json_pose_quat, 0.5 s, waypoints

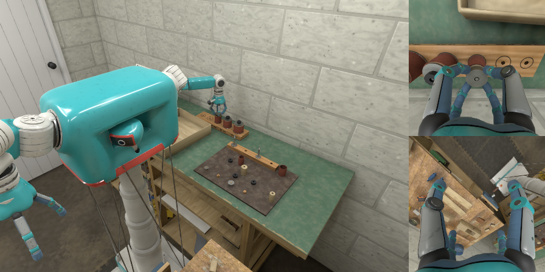R 298 -379 454, 1 -9 -100, 2 100 -9, 126, tips 0 -73 123, 72 0 123, 0 72 123, -72 0 123. L -92 739 100, 0 0 -100, -71 -70 0, 34, tips 0 23 123, 24 0 123, 0 -24 123, -23 0 123. Base. Camera 775 -360 901, -55 61 -58, 75 66 -1
{"right": {"position": [0.298, -0.379, 0.454], "rotation": [0.005, 0.011, 0.999, -0.044], "gripper": 0.126, "thumb": [0.000, -0.073, 0.123], "index": [0.072, 0.000, 0.123], "middle": [0.000, 0.072, 0.123], "ring": [-0.072, 0.000, 0.123]}, "left": {"position": [-0.092, 0.739, 0.100], "rotation": [0.002, -0.922, 0.387, -0.001], "gripper": 0.034, "thumb": [0.000, 0.023, 0.123], "index": [0.024, 0.000, 0.123], "middle": [0.000, -0.024, 0.123], "ring": [-0.023, 0.000, 0.123]}, "base": [0.000, 0.000, 0.000]}

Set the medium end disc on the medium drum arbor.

{"left": {"position": [-0.092, 0.739, 0.093], "gripper": 0.019, "thumb": [0.000, 0.020, 0.122], "index": [0.017, 0.001, 0.121], "middle": [0.003, -0.018, 0.121], "ring": [-0.017, 0.001, 0.120]}}
